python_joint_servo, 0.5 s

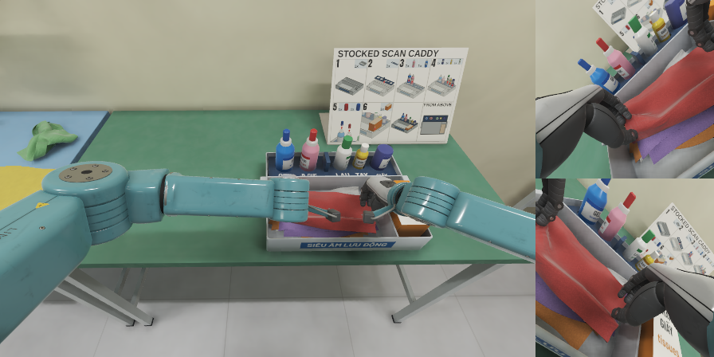R joints 49 56 -68 115 23 -64 67, 486 -252 58, 5 -1 -100, 100 -2 5, 22, tips 15 29 125, 21 65 125, 4 65 125. L joints 73 5 -96 89 26 -81 92, 490 -50 62, 6 0 -100, -100 2 -6, 21, tips 15 -29 124, 21 -65 125, 4 -65 126. Torso joints 342. Base. Head 0 49. Camera 134 0 575, 66 0 -75, 0 -100 0
right.servo_j([0.858, 0.981, -1.191, 2.004, 0.410, -1.120, 1.165])
right.gripper.move(0.022)
right.move_thumb(0.015, 0.029, 0.125)
right.move_index(0.021, 0.065, 0.125)
right.move_middle(0.004, 0.065, 0.125)
left.servo_j([1.272, 0.088, -1.682, 1.554, 0.459, -1.418, 1.612])
left.gripper.move(0.021)
left.move_thumb(0.015, -0.029, 0.124)
left.move_index(0.021, -0.065, 0.125)
left.move_middle(0.004, -0.065, 0.126)
torso.move(0.342)
base.move(0.000, 0.000, 0.000)
head.move(-0.001, 0.851)

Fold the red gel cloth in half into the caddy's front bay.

right.servo_j([0.899, 1.003, -1.216, 2.038, 0.523, -1.175, 1.142])
right.move_thumb(0.015, 0.028, 0.125)
right.move_middle(0.004, 0.066, 0.125)
left.servo_j([1.268, 0.098, -1.644, 1.589, 0.552, -1.454, 1.579])
left.gripper.move(0.022)
left.move_middle(0.004, -0.065, 0.125)
head.move(-0.003, 0.851)
